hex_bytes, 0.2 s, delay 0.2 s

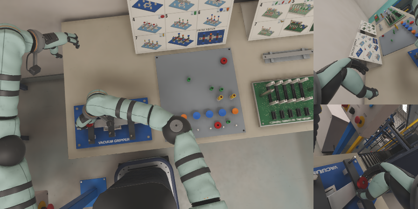R -283 979 90, 2 100 1, -89 2 -45, 30, tips 12 18 104, 20 61 105, 6 61 105. L -300 746 311, 0 100 0, -79 0 -62, 50, tips 13 -8 105, 20 -71 106, 5 -71 106. Base. Camera 1042, 0 99 17, 100 0 0

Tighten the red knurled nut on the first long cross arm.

7FF8098047F98077C8A138008008008008008008008008007FC809800800800800612800800800800800800800800800800800800
